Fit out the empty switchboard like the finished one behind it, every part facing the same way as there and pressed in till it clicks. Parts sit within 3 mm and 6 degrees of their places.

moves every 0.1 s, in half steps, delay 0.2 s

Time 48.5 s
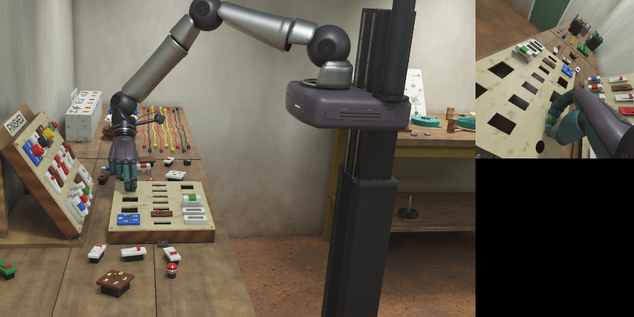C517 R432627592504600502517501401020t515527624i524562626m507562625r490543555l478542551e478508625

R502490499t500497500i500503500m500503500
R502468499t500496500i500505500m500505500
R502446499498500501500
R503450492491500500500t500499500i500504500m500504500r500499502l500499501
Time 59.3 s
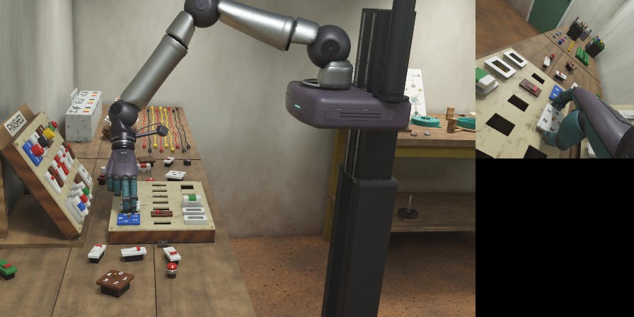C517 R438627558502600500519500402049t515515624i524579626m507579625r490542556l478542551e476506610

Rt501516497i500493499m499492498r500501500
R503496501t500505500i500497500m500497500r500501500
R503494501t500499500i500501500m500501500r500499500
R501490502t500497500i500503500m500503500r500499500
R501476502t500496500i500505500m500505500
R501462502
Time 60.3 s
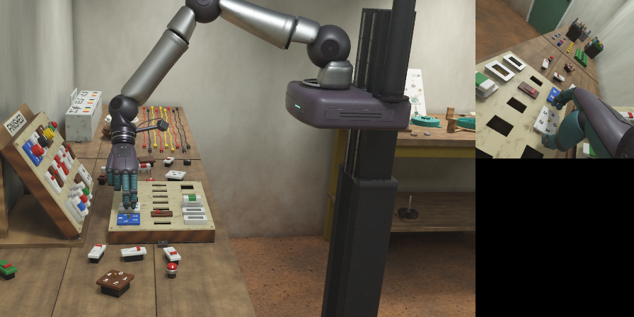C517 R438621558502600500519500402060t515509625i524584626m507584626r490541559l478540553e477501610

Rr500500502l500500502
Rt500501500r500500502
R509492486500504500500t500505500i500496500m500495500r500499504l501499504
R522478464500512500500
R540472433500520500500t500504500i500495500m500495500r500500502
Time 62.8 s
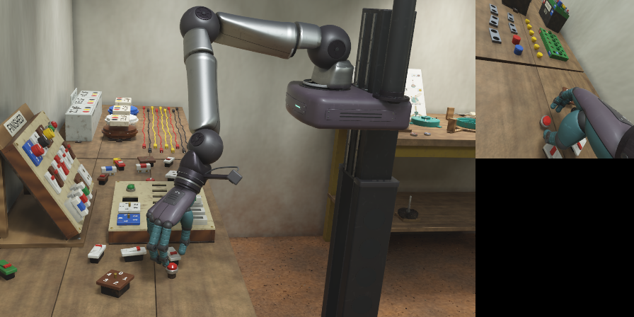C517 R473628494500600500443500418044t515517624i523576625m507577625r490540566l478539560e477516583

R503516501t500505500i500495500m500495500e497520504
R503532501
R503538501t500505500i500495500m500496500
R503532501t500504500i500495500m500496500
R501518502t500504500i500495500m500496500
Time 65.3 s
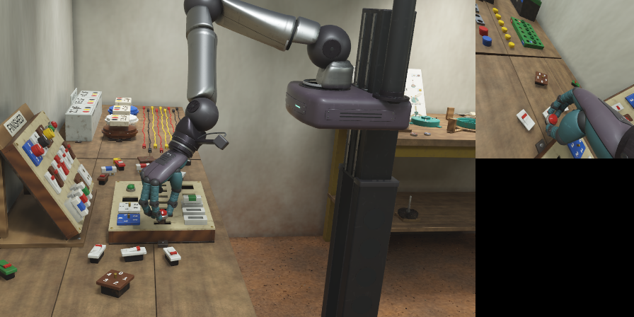C517 R461614525500600500424500434018t515529624i524561626m506563625r490541557l478541552e477503609

R452500630500524500500e521486595
R450500631500524500500r499502499l500501499e526488595
R452500630500524500500e530488593
R449498629500524500500e533486586
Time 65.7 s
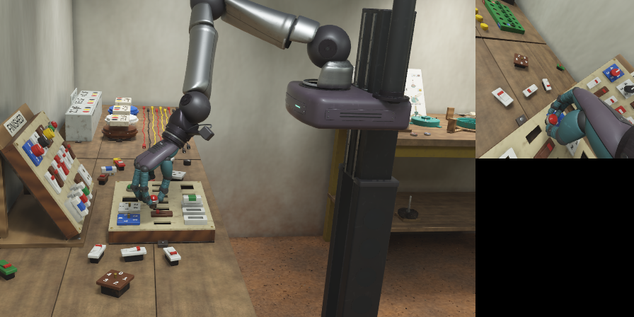C517 R454614543500600500417500444018t515529624i524561626m506563625r490542556l478542551e480501625

R449498629500524500500e535486577
R449498629500524500500e537484573
R451500628500524500500e537486569
R451500628500524500500e537484560
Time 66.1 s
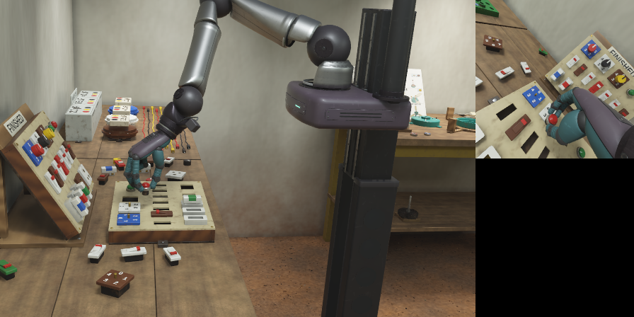C517 R445614567500600499410500457018t515529624i524561626m506563625r490543556l478542551e486499639

R451500628502524499500e536484553
R452502630502524499500
R451508628501524502500
R456522617501522502500
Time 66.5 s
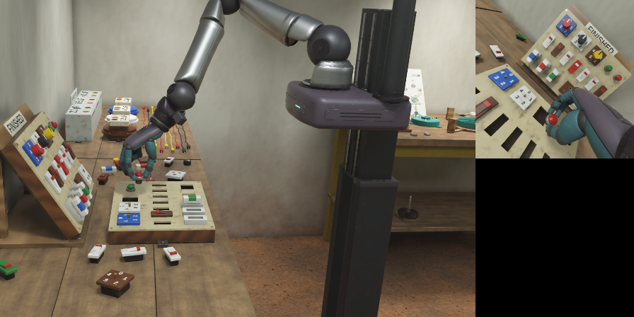C517 R437614588500600500405500470018t515529624i524561626m506563625r490543556l478542551e492496648

R462536601501520502500
R473544570500516500500e504546529
R486542543500512500500
R496530518
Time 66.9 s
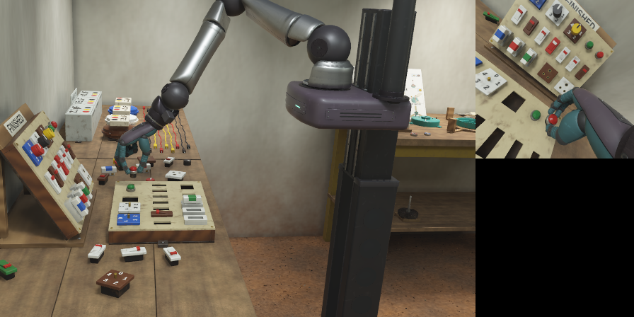C517 R431619603500600500402500479018t515529624i524561626m506563625r490543556l478542551e495500654

R499514507
hold
hold
Rt503515496i498490497
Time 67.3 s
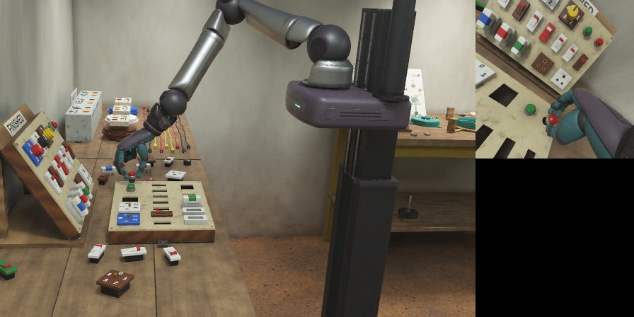C517 R430623605500600500402500482018t515529624i524561626m506563625r490543556l478542551e495504656

hold
hold
hold
R503498496
hold
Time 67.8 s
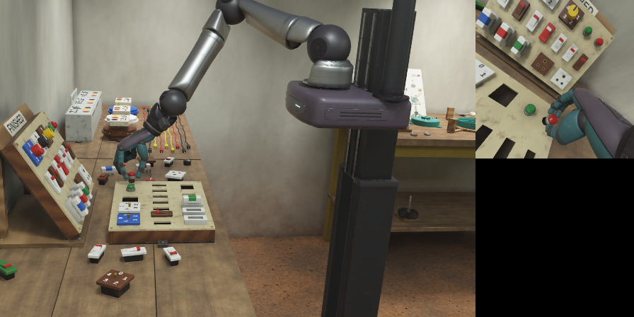C517 R430623605500600500402500482018t515529624i524561626m506563625r490543556l478542551e495504656

hold
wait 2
R502500499
R502502499496502502500
R500506500
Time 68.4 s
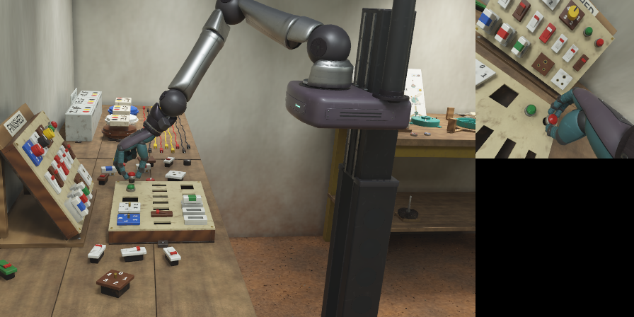C517 R430623605500600500402500482018t515529624i524561626m506563625r490543556l478542551e495504656

R500510500
R500512500498500501500
R502512499
R503512501t501515496i498489496m500495498
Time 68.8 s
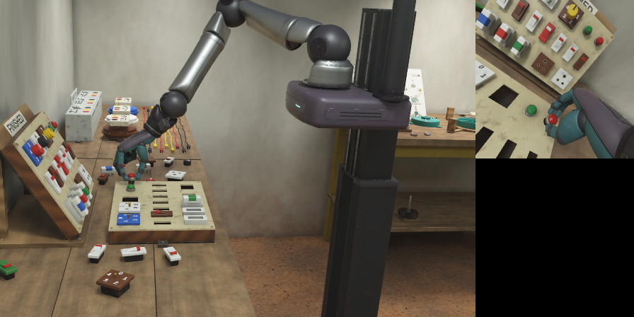C517 R430624604499600498401499483018t515529624i524561626m506563625r490543556l478542551e495507657

R503512501
R503510501
hold
R502502499
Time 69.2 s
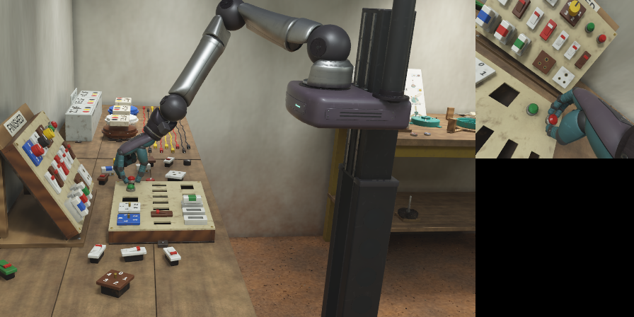C517 R430626605499600498401499483018t514528624i524561626m506563625r490543556l478542551e495509658

hold
hold
R502498499t501507498i499495498m500497499
Rt501500500i500499500m500499500
R502496499t500498500i500502500m500502500
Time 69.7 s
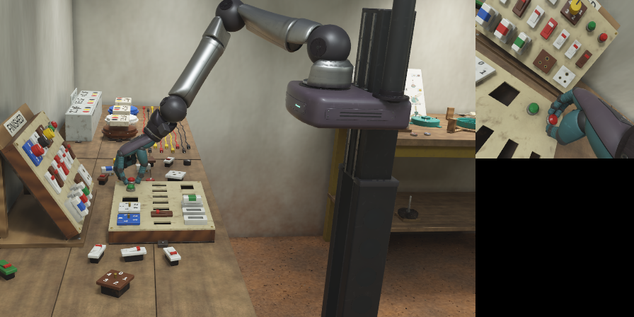C517 R430627604499600498401499483019t514528624i524561625m506563625r490543556l478542551e495509658

R502490499t500497500i500504500m500505500
R502468499t500496500i500509500m500507500r500499502l500499501
R500448500t500497500m500504500r501497503l501498505
R484452499500500513500t501499500i500504500r500499505l500499503
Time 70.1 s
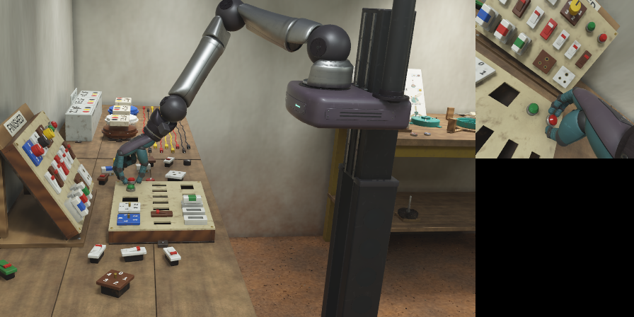C517 R430625604499600498401499483028t514524625i524566626m506568625r490543556l478542551e495508658

R468474499499500525500t501501500r500499503l501498505e527546544
R468502499499500525500r500501505l500500503
R478516500
R491524500l500500502
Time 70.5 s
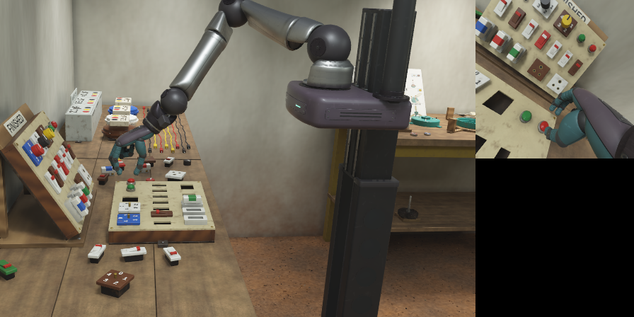C517 R426620604490599498402490483031t515524625i524570626m506569625r490541562l478540557e498510662

R500530500r500500502
R502532499
R502538499r500499501l501500501
R502538499r500499501
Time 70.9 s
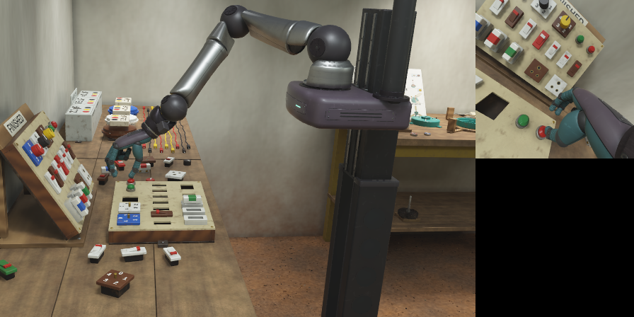C517 R424622604487599498402487483031t515524624i524570626m506569625r490541565l478540558e498514663

R500534500l501499501
R498510501
R498488501t501498502
R497482499t501497502e510500511
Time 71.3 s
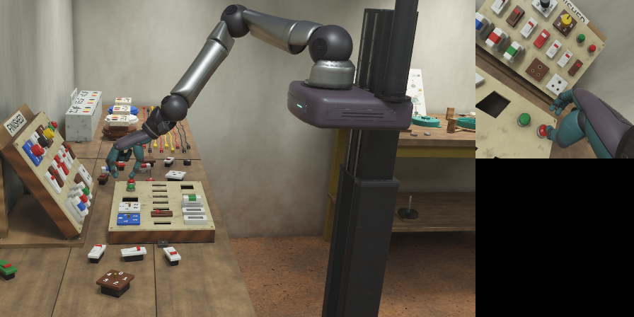C517 R425623604489599498402488483029t515526623i524570626m506569625r490540566l479539560e497514662

Re511500512
hold
R504494500499500503500t500501499
hold
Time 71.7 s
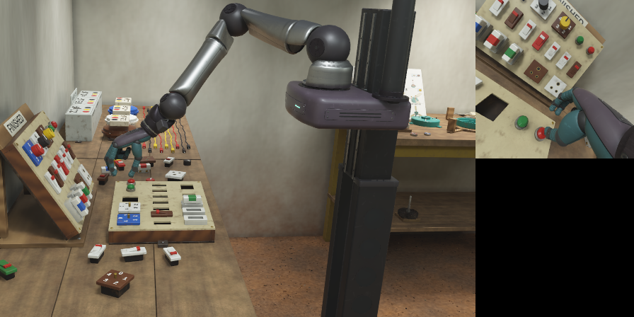C517 R424621604487599498402487483032t515523625i524570626m506569625r490540566l479539560e498513663

hold
hold
R481500525501504497500t500494500i500506500m500507500
R460502554502510495500
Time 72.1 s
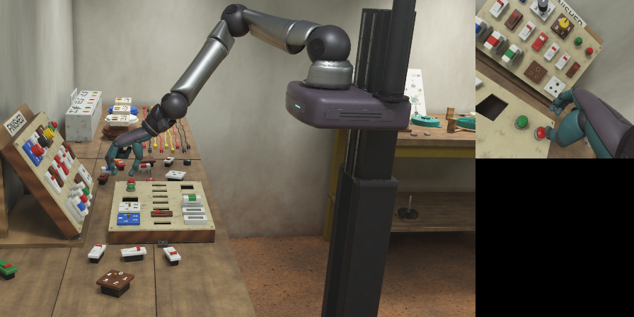C517 R424621604487599497402487483031t515524624i524570626m506570625r490540566l479539560e499513663

R434508586502516490500m500505500
R423514600502520486500
R418518603501522484500
R420520599501522484500
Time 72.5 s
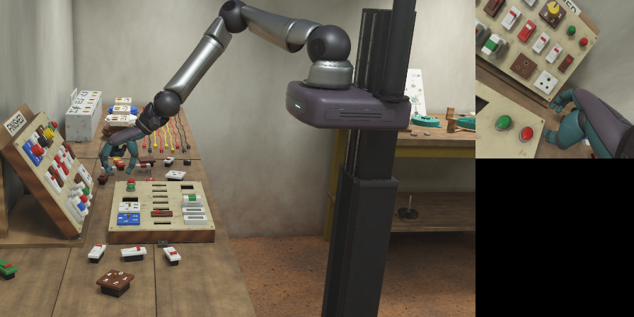C517 R416622615492600499401492490042t515519624i524576626m506576625r490540566l479539560e495509659

R435522578501518488500
R450520557501514493500
R473514530
hold
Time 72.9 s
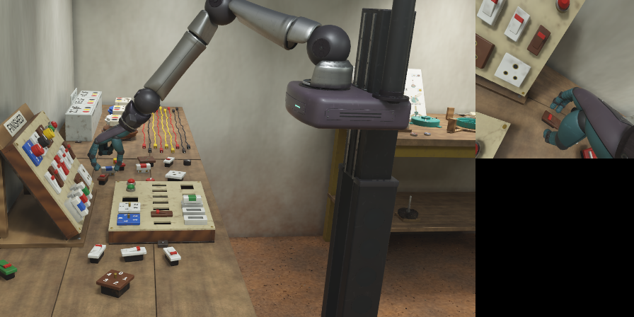C517 R405626629500600499400500500042t515518624i524576626m506576625r490540566l479539560e486504642

hold
hold
hold
hold
R503516501502500499500t500505500i500494500m500495500
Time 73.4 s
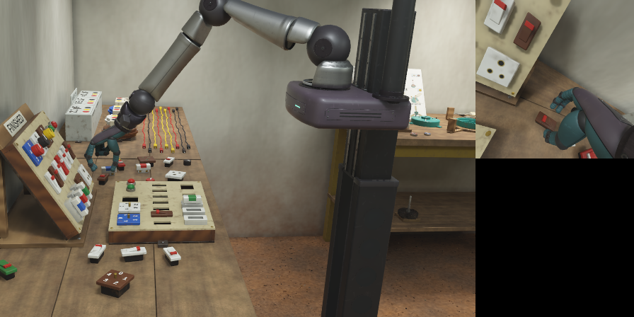C517 R403627631500600499400500502042t515518624i524576626m506576625r490540566l479539560e484505639

R503532501
R503538501i500494500m500495500
R502532499t500504500i500494500m500495500
R502518499i500494500m500495500
Rt500503500i499494499m500495500
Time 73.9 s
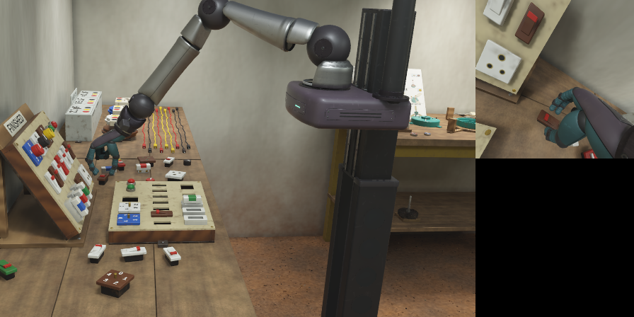C517 R403633631501600500400501502030t515524624i524568626m506569625r490540566l479539560e483510639

Rt500503500i499494499m500495500
Rt499504500i500495500m500495500
R503498501t500499500i500501500m500495500
Rt500503500i500499500m500499500
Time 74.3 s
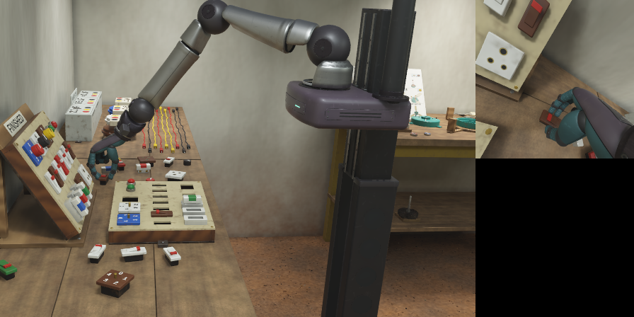C517 R403634631501600500400501502022t515526624i524562625m506563625r490540566l479539560e483511640

R503498501t501510497i499496498m500497498r500500498l500501498
R502492499t501517496i499493498m500495497r500500497l500500497
R504468498501506502500t501518495i499492498m500493497e505476502
R509444495501514502500i499491498m500492497r500500497l501500497e508450494
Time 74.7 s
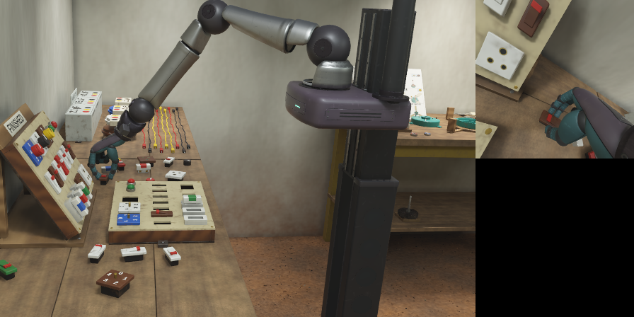C517 R403634631501600500400501502020t515527624i524562625m506563625r490540565l479539558e483511640

R519432493500528500500r500500497e512436492
R531434486500538500500i498491497r500500497l501501498e512434489
R543446478500544500500r500500497l500500498e514444493
R552456474500546500500e512454494
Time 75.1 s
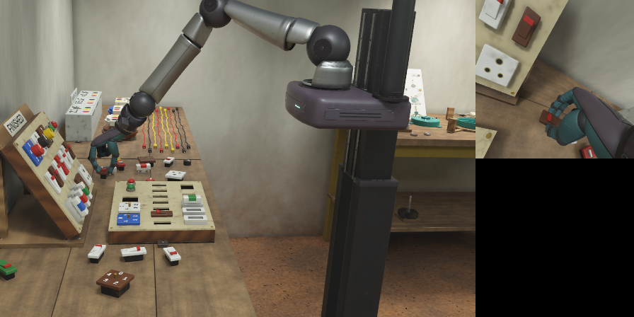C517 R404626631500600500401500512019t515528624i524562626m507563625r490540561l479539555e485502640

R559468470500546500500t502517495r500501497l500500498
R562476468500548500500
R565484469500548500500
R564488467500548500500r499501499l500501499
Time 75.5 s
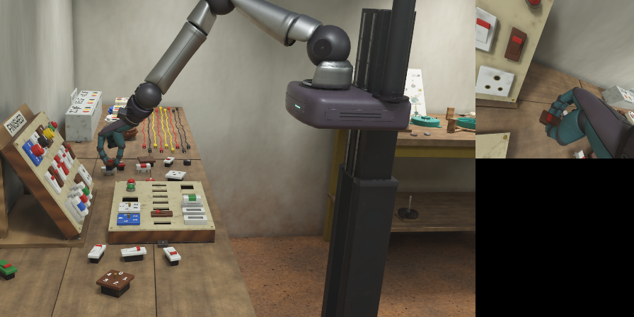C517 R414619626500600500408500540019t515528624i523561625m507562625r491541557l479540552e487495639

R567494468501548497500
R566496466501546497500
R566498466502546499500m499492497r500501499l500501499
R567498468500548500500e491502478
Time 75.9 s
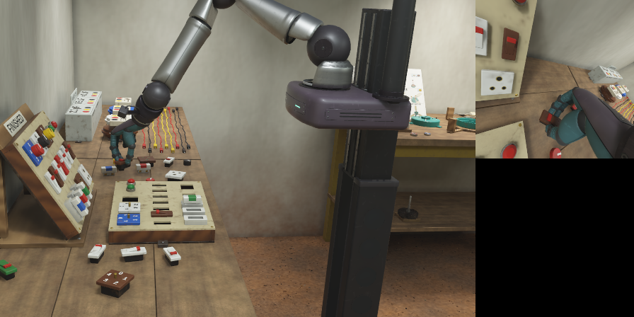C517 R423617621500600500420500561019t515528624i523562625m507562625r490542557l479541552e486492635

R567500468500548500500
R567502468500548500500
R565504469500548500500
R564504467500548500500
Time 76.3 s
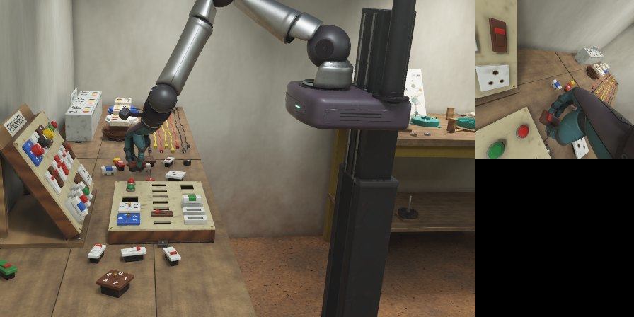C517 R433617616500600500440500580019t515528624i523562625m506562625r490542556l478542551e485492631

R564508467499548498500
R563512470499546498500
R554520474499542498500
R542524481500536500500
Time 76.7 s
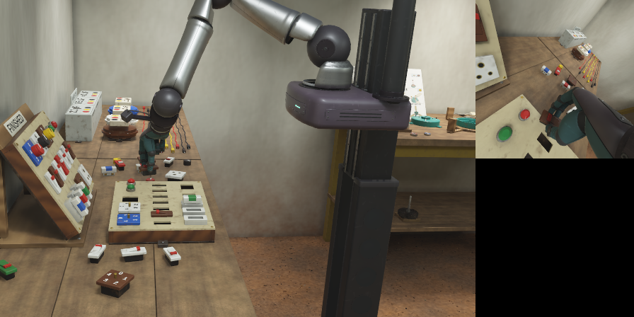C517 R443618611500600500463500593019t515528624i523562625m506562625r490542556l478542551e483494627

R526520489502526499500
hold
hold
hold
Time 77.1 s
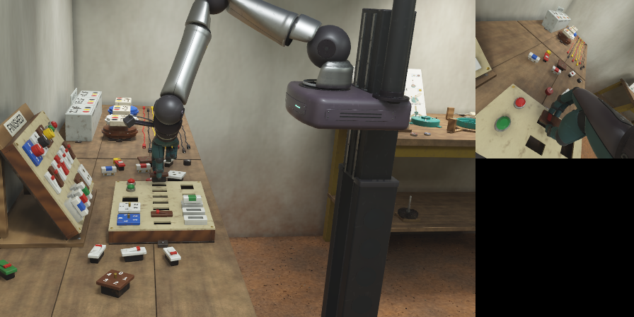C517 R450622607500600500483500598019t515528624i523562625m506562625r490542556l478542551e481498624

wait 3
R501500502
hold
hold
R499500503498502501500
R498502505497504504500
R498504505497506504500
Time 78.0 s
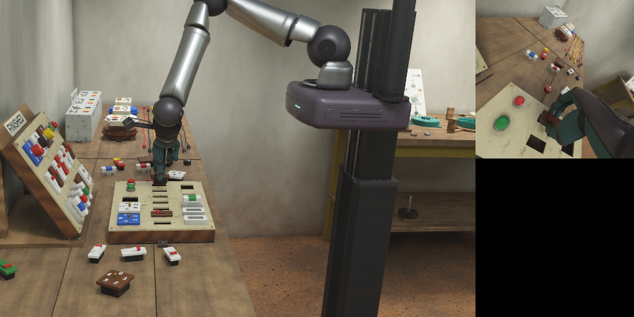C517 R450622607501600500483500599019t515528624i523562625m506562625r490542556l478542551e481498624

R499508503
R501510502
R502510499
R503510501
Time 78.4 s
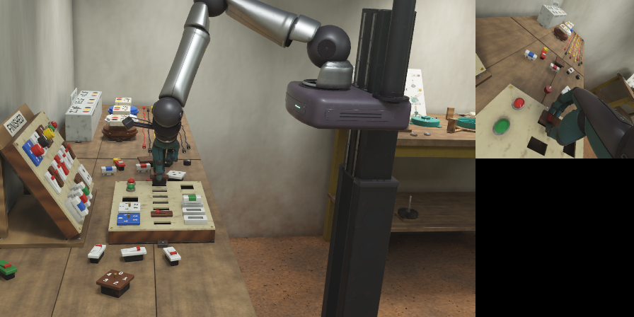C517 R449623608499600499486501599019t515528624i523562625m506562625r490542556l478542551e480499625

R502510499
R503512501
R502512499
R501510502
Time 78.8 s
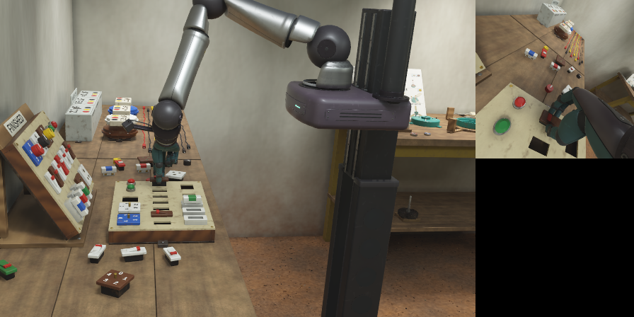C517 R449625608499600499486501599019t515528624i523562625m506562625r490542556l478542551e480501624

hold
hold
hold
hold
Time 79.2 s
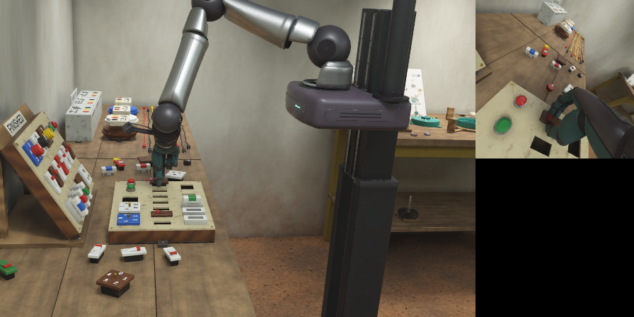C517 R449627608499600499486501599019t515528624i523562625m506562625r490542556l478542551e480502624

R503498501t500508498i500496499m500496499
R503496501t500501500i500499500m500499500
Rt500498500i500502500m500502500
R502492499t500496500i499504500m500504500
R502474499i500504500
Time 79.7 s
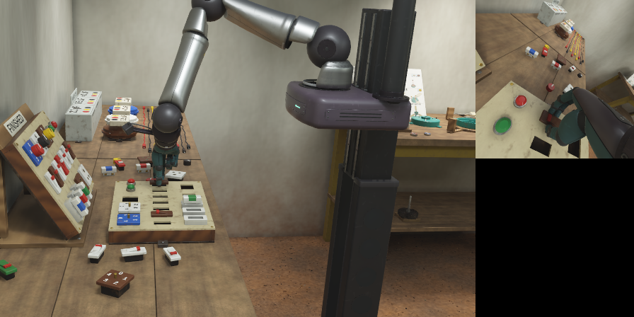C517 R449627608499600499486501599022t515526624i524563626m506563626r490542556l478542551e480501624

R502456504503500501500i500505500m500504500r500500501l500500501
R502460517516500501500t500501500r500500503l500499503
R504480529529500503500r500499504l501497504
R503504528528500502500r500498507l501498505
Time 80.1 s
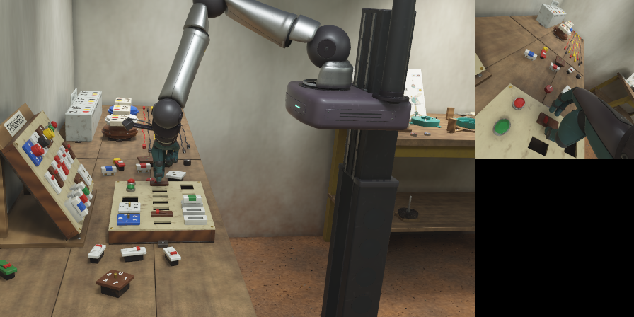C517 R449622609499600501486499599030t515523624i523568626m506568625r490542557l478541552e481498624

R502518517519500502500r500499504l500499503e485530476
R502526508r500500503l500500502e488532490
R504532503r500500502l500500502e489534497
R504532503
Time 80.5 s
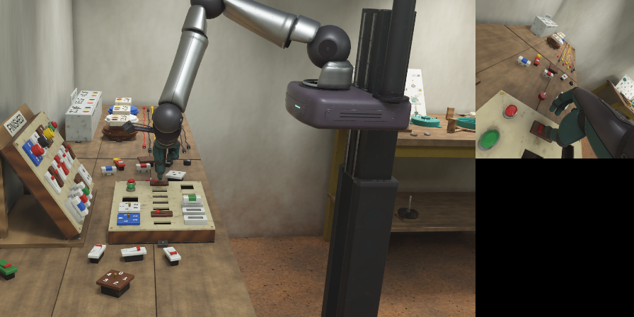C517 R449623613498599514486486598029t515525624i523569626m506569625r490541563l478539557e479501619

R505538504r500500502l501500502
R503538505r500500502
R504532507t501497502
R505510509t501495503
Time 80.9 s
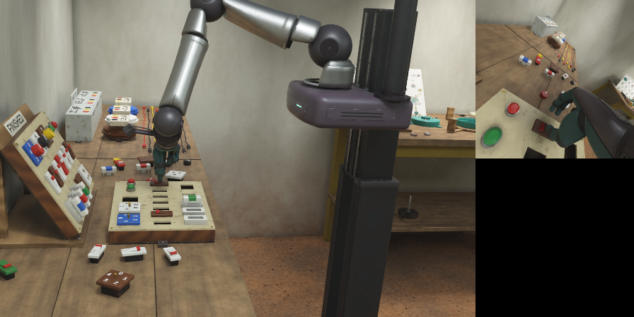C517 R449624611497599512486487598025t514529622i523569626m506569625r490541566l479539559e478502620

R503486510t502494503
R505482509t502493503
hold
Rt500500499
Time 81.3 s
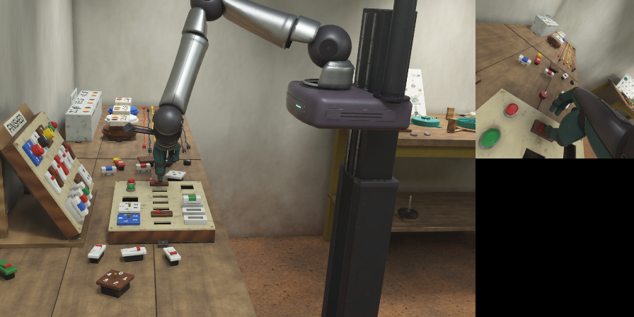C517 R449623613498599513486487598030t516523625i523569626m506569625r490541566l479539559e479501620

Rt499503499
hold
hold
R488494524497500499500t500490500i500511500m500511500
